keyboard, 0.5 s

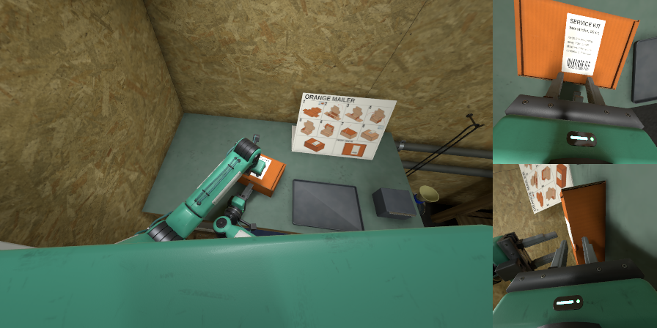R 15 769 358, 47 18 86, -8 98 -16, 29. L 26 725 419, 11 97 19, 88 0 -48, 45. Base. Head -3 58. Camera 851, 0 85 53, 100 0 0

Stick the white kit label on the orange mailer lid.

R> d34 r36 s57 z20 L> a39 r54 w7 i9 l5 z5
